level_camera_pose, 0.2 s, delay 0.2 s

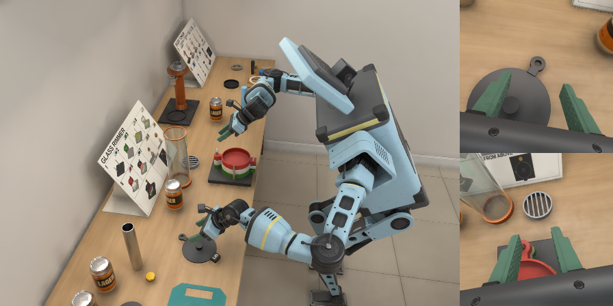R -36 975 1315, -70 71 6, 9 0 100, 38. L -119 1087 893, -67 72 20, 28 -1 96, 64. Base. Camera 1146, 0 63 78, 100 0 0
R491744579430571506509500600038 L470772473433572520528499596064 B500500500

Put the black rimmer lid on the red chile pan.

R502736600433574489484500599038 L463776476433572520528499596042
